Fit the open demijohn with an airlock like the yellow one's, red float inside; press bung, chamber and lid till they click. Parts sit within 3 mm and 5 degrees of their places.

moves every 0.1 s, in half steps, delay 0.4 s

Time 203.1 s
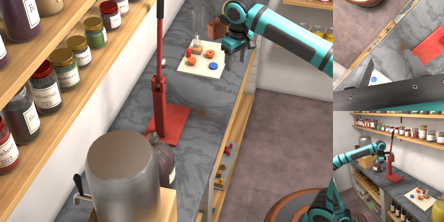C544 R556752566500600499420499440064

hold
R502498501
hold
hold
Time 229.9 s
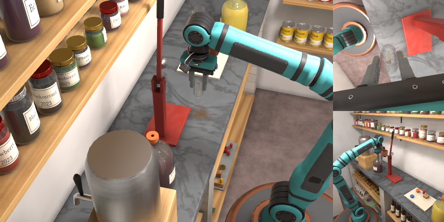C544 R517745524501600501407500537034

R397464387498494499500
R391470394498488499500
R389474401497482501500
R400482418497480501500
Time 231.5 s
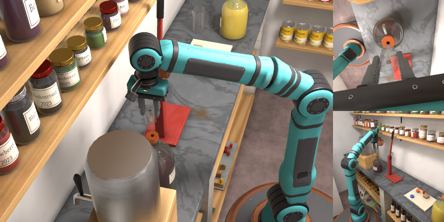C544 R481734485500600500403500526034

hold
R504514499
R504530499
R504538499
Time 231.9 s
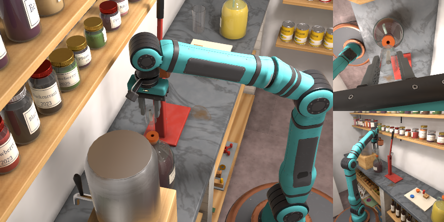C544 R481734485500600500403500526034

R504538499
R504534499
R504532501
R504530501
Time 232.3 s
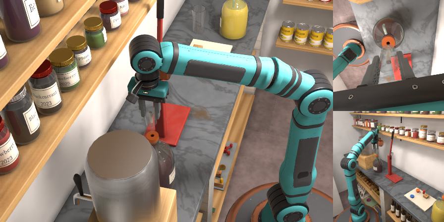C544 R481738485500600500403500526034

R504530501
R502528501
R502526501
hold
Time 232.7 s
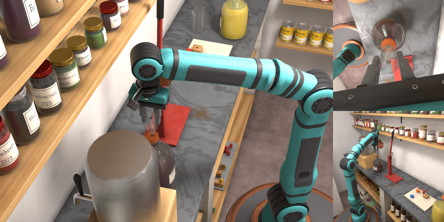C544 R481743485500600500403500526034

hold
R502514501501498498500
R504510501
R504508501
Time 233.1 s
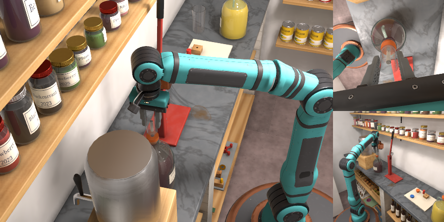C544 R481745485499600500403500526034

hold
hold
hold
R504506501
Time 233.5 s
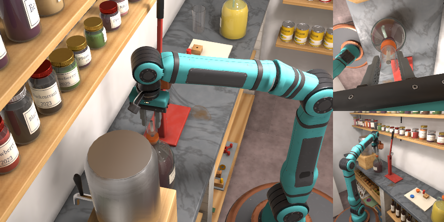C544 R481745485500600500403500525033

R504504501
R504500501
R504496501
hold
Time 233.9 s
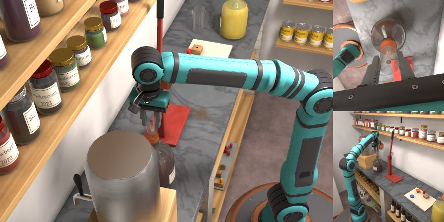C544 R481745485500600500403500525033

hold
hold
R504496501500500500524
hold
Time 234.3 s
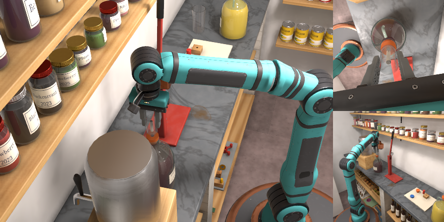C544 R481745485500600500403500525033

R504496501
hold
hold
hold
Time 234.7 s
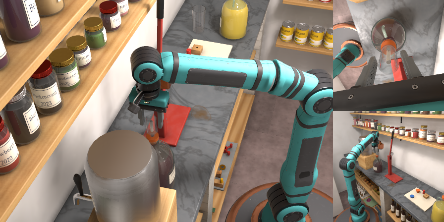C544 R481745485500600500403500525057

R504474501500500500489
R506452502
R513438506500502500500
R525442514500506500500
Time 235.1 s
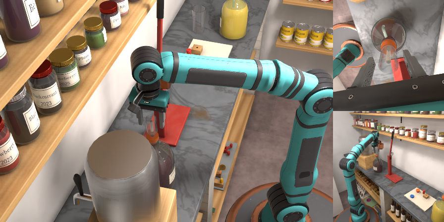C544 R481745485500600500403500525057

R554458534500512500500
R581474555500516500500
R603492577500518500500
R610506590500516500500
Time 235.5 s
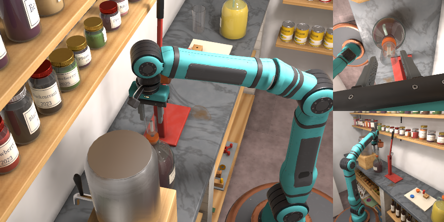C544 R482738486500600500403500526046

R609518600500512500500
R604526607502508501500
R600532614
R593536616
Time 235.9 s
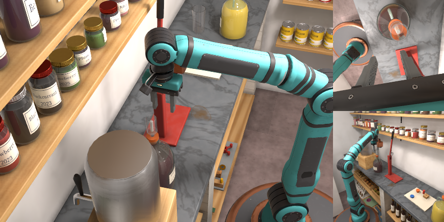C544 R495736496500600500406500534046

R586540620502498501500
R577542626502494501500
R568546629503492499500
R559548632503490499500
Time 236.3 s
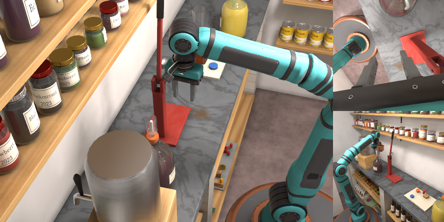C544 R511740513500600500407500537046

R549550635503488499500
R540552639503488499500
R533552641503488499500
R524552642503488499500
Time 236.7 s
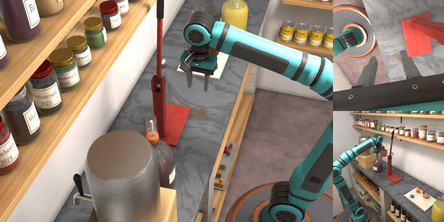C544 R522748535500600499406500534046

R515552643502490501500
R508552645502490501500
R502552645
R497552646
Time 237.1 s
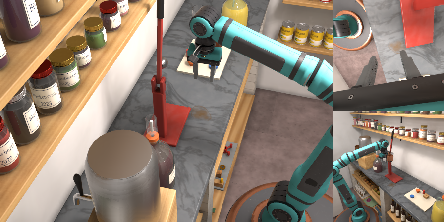C544 R527756553500600499404500528046

R491550646
R489548646
R487546647
R485548646503502499500
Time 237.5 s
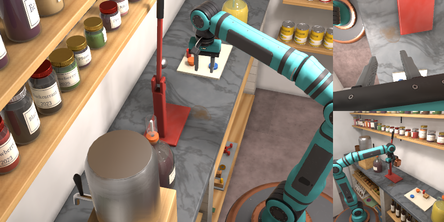C544 R527764575500600499403500524046

R482546648503504499500
R482546648
R480546647502504501500
R481546645502504501500
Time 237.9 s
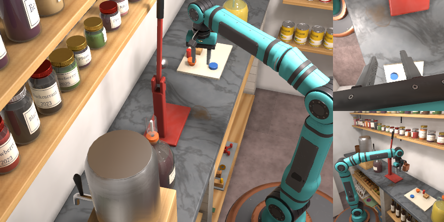C544 R525772601500600499403500524046

R481546645502504501500
R481546645
R481548645
R482550643
